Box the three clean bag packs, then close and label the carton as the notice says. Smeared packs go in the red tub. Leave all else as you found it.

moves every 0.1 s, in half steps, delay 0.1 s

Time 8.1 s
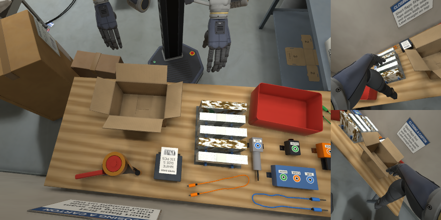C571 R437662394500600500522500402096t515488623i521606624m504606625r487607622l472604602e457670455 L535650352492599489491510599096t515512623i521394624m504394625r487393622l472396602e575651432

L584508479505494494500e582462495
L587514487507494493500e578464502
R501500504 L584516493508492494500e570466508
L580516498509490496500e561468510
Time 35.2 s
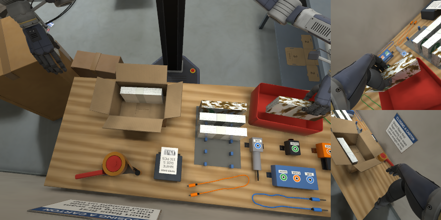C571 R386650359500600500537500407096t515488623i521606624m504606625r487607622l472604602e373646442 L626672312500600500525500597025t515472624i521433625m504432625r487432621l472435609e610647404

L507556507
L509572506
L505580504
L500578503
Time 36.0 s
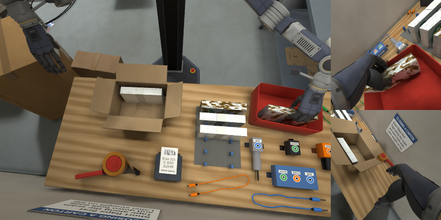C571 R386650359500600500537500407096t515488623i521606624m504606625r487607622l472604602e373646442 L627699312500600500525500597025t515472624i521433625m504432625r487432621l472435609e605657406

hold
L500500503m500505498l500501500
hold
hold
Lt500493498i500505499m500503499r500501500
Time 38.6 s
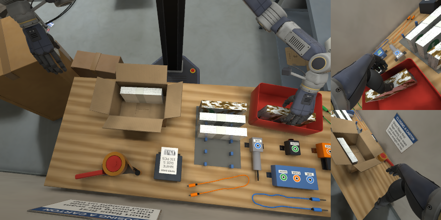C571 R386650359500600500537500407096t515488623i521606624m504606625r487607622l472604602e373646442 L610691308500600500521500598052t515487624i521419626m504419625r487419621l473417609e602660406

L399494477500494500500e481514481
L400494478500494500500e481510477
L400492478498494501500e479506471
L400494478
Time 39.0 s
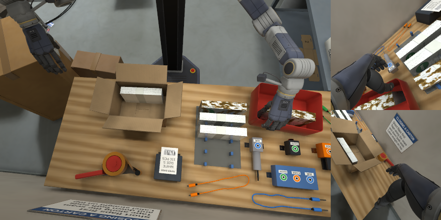C571 R386650359500600500537500407096t515488623i521606624m504606625r487607622l472604602e373646442 L588690303501600500517500599052t515487624i521419626m504419625r487419621l473417609e598662401

L402492477500496500500
L402492477500494500500
L402494477500494500500
L405496478500494500500e472490454
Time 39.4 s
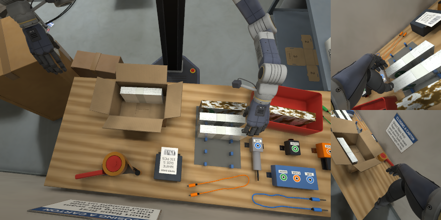C571 R385650359500600500537500407096t515488623i521606624m504606625r487607622l472604602e373646442 L569689298500600500514500599052t515487624i521419626m504419625r487419621l473417609e594663395

L423504482
L450518489498498501500
L475524496
L493520500
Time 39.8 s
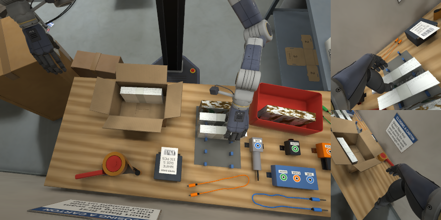C571 R385650359500600500537500407096t515488623i521606624m504606625r487607622l472604602e373646442 L552691294501600500510500599052t515487624i521419626m504419625r487419621l473417609e588662387

L501510502
hold
hold
hold
hold
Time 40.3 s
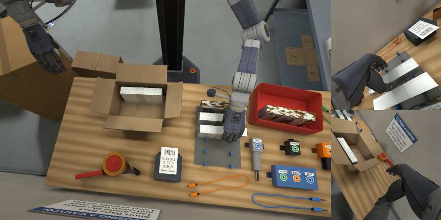C571 R385650359500600500537500407096t515488623i521606624m504606625r487607622l472604602e373646442 L551693293500600500510500599052t515487624i521419626m504419625r487419621l473417609e587663388

L502500503
L504500502
hold
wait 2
L504512505500498500500t500495500i500505500m500505500r500505500l500505500
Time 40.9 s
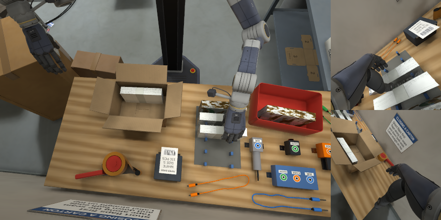C571 R385650359500600500537500407096t515488623i521606624m504606625r487607622l472604602e373646442 L551694293500600500510500599052t515487624i521419626m504419625r487419621l473417609e587663388

L506526505
L506528505t500495500i500505500m500505500r500505500l500505500
L502524503t500496500i500505500m500505500r500505500l500505500
L501518502t500496500i500506500m500505500r500505500l500505500
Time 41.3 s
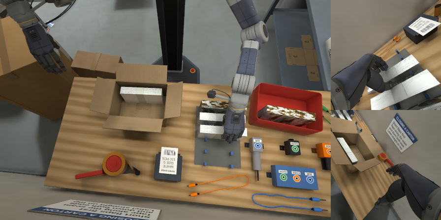C571 R385650359500600500537500407096t515488623i521606624m504606625r487607622l472604602e373646442 L552698294500600500510500600042t515482624i521425626m504425625r487424621l473423609e586666390

L501512502t500496500i500506500m500505500r500505500l500505500
L501506502t500496500i500506500m500505500r500505500l500505500
Lt500496500i500503500m500505500r500504500l500505500
Li500502499m500501499r500506500l500505500
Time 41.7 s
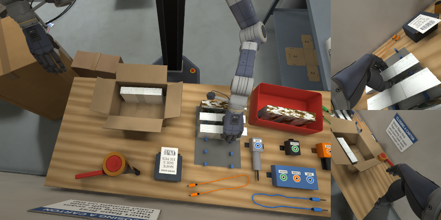C571 R385650359500600500537500407096t515488623i521606624m504606625r487607622l472604602e373646442 L552701294500600500510500600033t515479624i521430626m504430626r487430621l472428609e586666390

Lt500489498i500505499m500501499r500501500
Lt501483496i500508498m501502499r500502500
L501496502t501483496m501503499
L502478503t501483496i500510498m500506499l500503500
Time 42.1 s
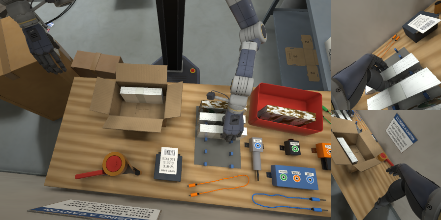C571 R385650359500600500537500407096t515488623i521606624m504606625r487607622l472604602e373646442 L552701294500600500510500600030t515477624i521432625m504431625r487431622l472433609e586666390

L501456502i500511497r501504499e511480487
L501432502e515470479
L500416503r500504499e514466475
L500402503e512458469
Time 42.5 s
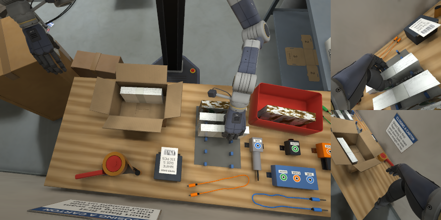C571 R385650359500600500537500407096t515488623i521606624m504606625r487607622l472604602e373646442 L552693294500600500510500600026t516474624i521433625m504433625r488433622l472436609e588663388

L500394503e511450465
L491392504e507448463
L481394509e502448462
L465402513498500501500e495450462
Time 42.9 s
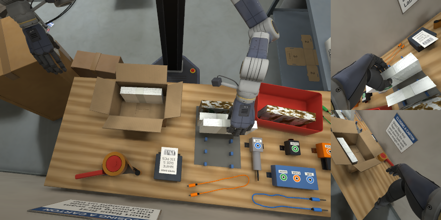C571 R385650359500600500537500407096t515488623i521606624m504606625r487607622l472604602e373646442 L551668294500600499510500600025t516474624i521434625m504433625r487434622l472436609e590650379

L449410518e487454462
L433424524497500500500e477460462
L421438528496500501500e471468464
L411458530496500501500e463478465
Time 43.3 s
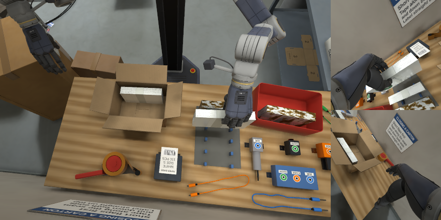C571 R385650359500600500537500407096t515488623i521606624m504606625r487607622l472604602e373646442 L540651297500600498510502600025t516474624i521434625m504433625r487434622l472436609e588643373

L405476532496500501500e457484467
L400488533496500501500e450490469
L399494534494500502500e447492472
L399498534494500502500e443492472
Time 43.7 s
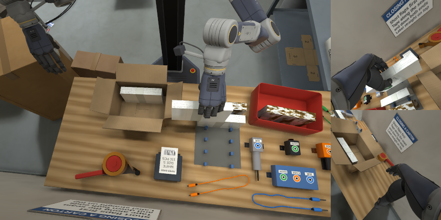C571 R385650359500600500537500407096t515488623i521606624m504606625r487607622l472604602e373646442 L519645304499600494509506599025t516474624i521434625m504433625r487434622l472436609e578639366

L401498534494500499500
L401498534494500499500
L400498533494502502500
L400500533494502502500e425486482
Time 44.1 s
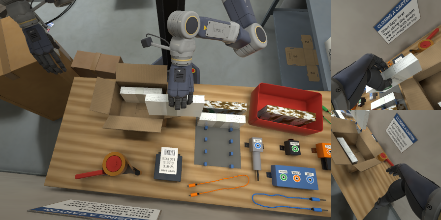C571 R385650359500600500537500407096t515488623i521606624m504606625r487607622l472604602e373646442 L496645311500599490509510599025t516474624i521434625m504433625r487434622l472436609e564637360

L401502534494500502500e423484486
L404512535494500502500e421492493
L406524534496500501500e423498499
L417534528496500501500e434504504
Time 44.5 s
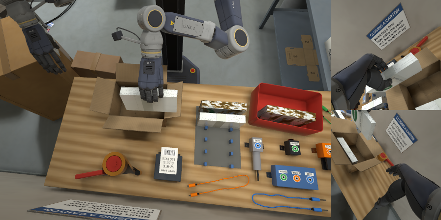C571 R385650359500600500537500407096t515488623i521606624m504606625r487607622l472604602e373646442 L474647317499599486510514598025t516474624i521434625m504433625r487434622l472436609e548635357

L432538525496500501500e446508507
L456536517497500502500
L475528510
L492520506
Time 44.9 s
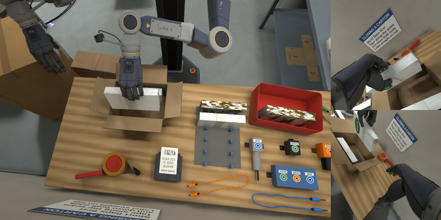C571 R385650359500600500537500407096t515488623i521606624m504606625r487607622l472604602e373646442 L457656322498599483509517598025t516474624i521434625m504433625r487434622l472436609e535638359

L501510504t499485496i499509498r501503499
L504504502
hold
hold
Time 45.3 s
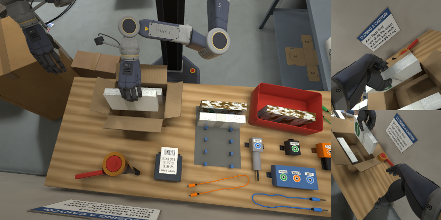C571 R385650359500600500537500407096t515488623i521606624m504606625r487607622l472604602e373646442 L457659323498599483509517598025t515474624i521434625m504433625r488434621l472436609e535639359

hold
L504516502
L503538500
L501560502
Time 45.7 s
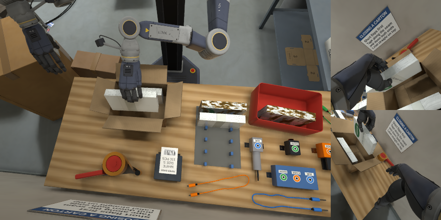C571 R385650359500600500537500407096t515488623i521606624m504606625r487607622l472604602e373646442 L457663322498599483509517598025t515474624i521434625m504433625r488434621l472436609e536641360

L501574502e509534513
L501586502e511536515
L501590502e510538517
L502590503e509540519
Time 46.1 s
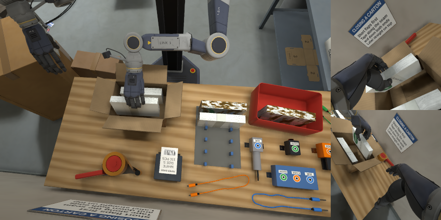C571 R385650359500600500537500407096t515488623i521606624m504606625r487607622l472604602e373646442 L456679322498599483509517598025t515474624i521434625m504434625r488434621l472436609e538647362

L502584503e506536518
L504568502e503526515
L502548503
L504530502
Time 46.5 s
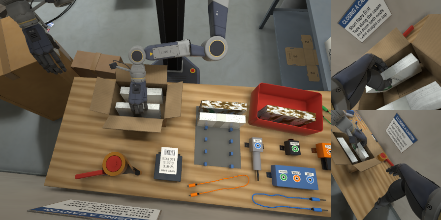C571 R385650359500600500537500407096t515488623i521606624m504606625r487607622l472604602e373646442 L457698322498599483509517598025t515474624i521434625m504434625r488434621l472436609e539656367

L502516503
L501504502
L501500502
hold
hold
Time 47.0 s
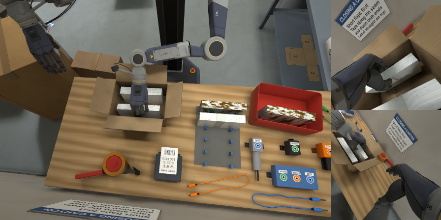C571 R385650359500600500537500407096t515488623i521606624m504606625r487607622l472604602e373646442 L457700322498598483509517598025t515474624i521434625m504434625r488434621l472436609e539657368

Lt500493498i500504499m500502499r500502499
Lt500501500i500501500m500501500r500500501
Lt500502500i500498500m500498500r500498500l500498500
Lt500502500i500497500m500497500r500497500l500497500
Lt500502500i500496500m500495500r500496500l500495500
Lt500507500i500492500m500492500r500491500l500489500
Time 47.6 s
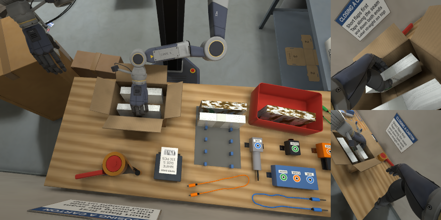C571 R385650359500600500537500407096t515488623i521606624m504606625r487607622l472604602e373646442 L457700322498599483509517598031t515477624i521431625m504431625r488432621l472434609e539657368

Lt500511500i500489500m500489500r500489500l500485500
Lt500508500r500490500l500487500
hold
hold
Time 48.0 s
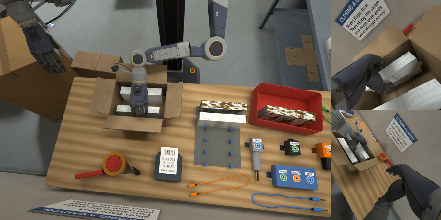C571 R385650359500600500537500407096t515488623i521606624m504606625r487607622l472604602e373646442 L457700322498599483509517598051t515487624i521420625m503421625r488420622l472418609e539657368

Lm501498500
hold
Lm501498500
L501496502
L502486503m500497501
L503466508
L506444508m500499500
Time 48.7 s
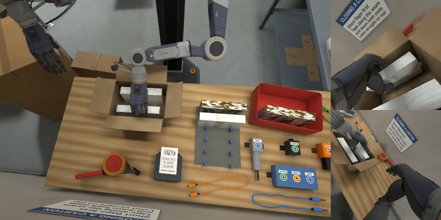C571 R385650359500600500537500407096t515488623i521606624m504606625r487607622l472604602e373646442 L457697323498598483509517598053t515487624i521419625m504418626r488419622l472417609e539656367

L515426507m500501500e507472483
L540426501502500499500
L573442492504500499500m500501500
L597458487504500499500
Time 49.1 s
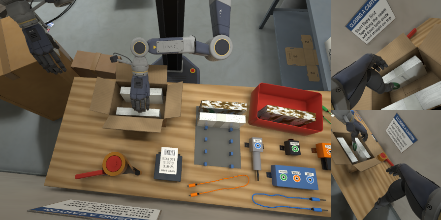C571 R385650359500600500537500407096t515488623i521606624m504606625r487607622l472604602e373646442 L462683323498599483510517598053t515487624i521419625m504419626r488419622l472417609e542652364

L605466485506500498500e587498504
L607468484506502498500e586494509
L605468485506500498500e583496516
L604472486507500500500e578498522
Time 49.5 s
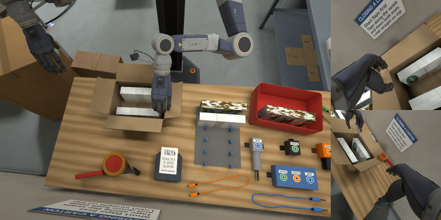C571 R385650359500600500537500407096t515488623i521606624m504606625r487607622l472604602e373646442 L485676319499599487510513599053t515487624i521419625m504419626r488419622l472417609e561652366

L605478485e576500529
L607490484504500499500e574504538
L605508485506500498500e569510544
L603520485507500500500e562516551
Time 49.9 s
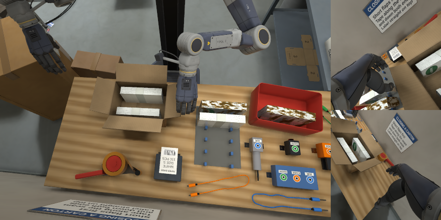C571 R385650359500600500537500407096t515488623i521606624m504606625r487607622l472604602e373646442 L508673316499600492510508599053t515487624i521419625m504419626r488419622l472417609e578652373

L603530485506500501500e557518558
L603536485504500499500e551518560
L603538485504500499500e544516557
L603538485504500499500e536512553
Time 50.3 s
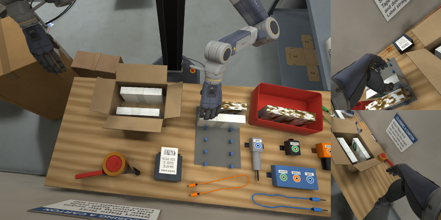C571 R385650359500600500537500407096t515488623i521606624m504606625r487607622l472604602e373646442 L531680312499600496511504599053t515487624i521419625m504419626r488419622l472417609e591656385

L599538487504500499500e530508548
L583540489504498499500
L556542492
L529536496502500499500
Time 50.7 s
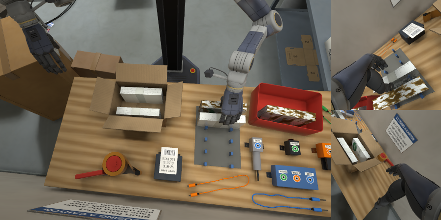C571 R386650359500600500537500407096t515488623i521606624m504606625r487607622l472604602e373646442 L551690309499600500510500600053t515487624i521419625m504419626r488419622l472417609e598660397

L510524500
L502512503
hold
hold
